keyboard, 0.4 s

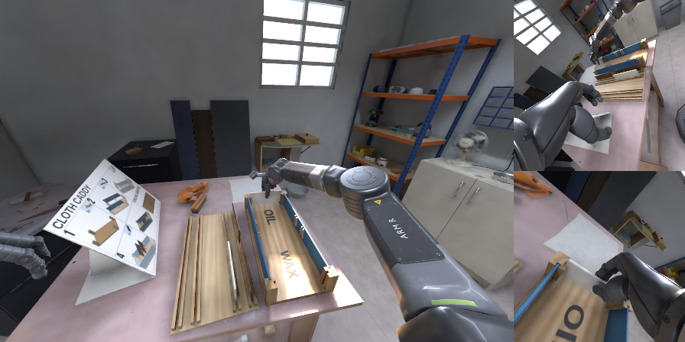R 52 469 688, -3 100 5, -20 -6 98, 0, tips 14 40 124, 23 54 125, 5 55 125, -10 43 56, -22 42 51. L -361 266 145, 14 98 16, -62 21 -76, 54, tips 15 -12 124, 24 -81 125, 6 -81 125, -10 -40 66, -21 -39 60. Base. Head -23 24. Camera 540, 1 44 90, 100 -1 0

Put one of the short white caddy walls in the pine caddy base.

R> f14 L> s1
